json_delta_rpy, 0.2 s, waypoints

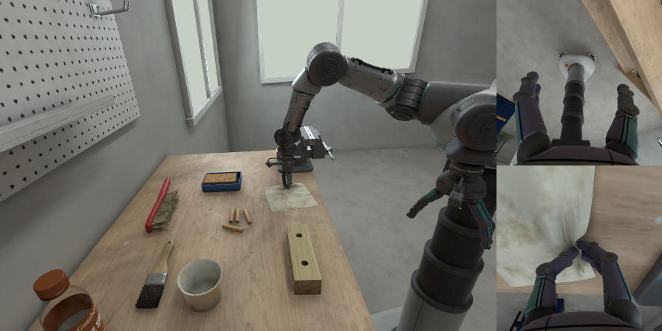R 202 -434 891, 0 -1 -100, -60 -80 1, 0, tips 0 -6 96, 8 3 97, -8 6 97. L 326 -5 1035, 0 0 -100, 0 -100 0, 83, tips 0 50 96, 8 -49 97, -8 -49 97. Camera 764 32 1321, -59 -68 -43, -73 68 -7

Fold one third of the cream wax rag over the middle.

{"right": {"position": {"x": -0.5, "y": -0.5, "z": -2.8}, "rotation": {"roll": 0.1, "pitch": 0.1, "yaw": 0.0}, "thumb": {"thumb_x": 0.0, "thumb_y": -1.0, "thumb_z": -0.3}, "index": {"index_x": 0.0, "index_y": -5.7, "index_z": -0.3}, "middle": {"middle_x": 0.0, "middle_y": -5.0, "middle_z": 0.1}}, "left": {"position": {"x": 0.1, "y": -0.7, "z": 0.0}}}
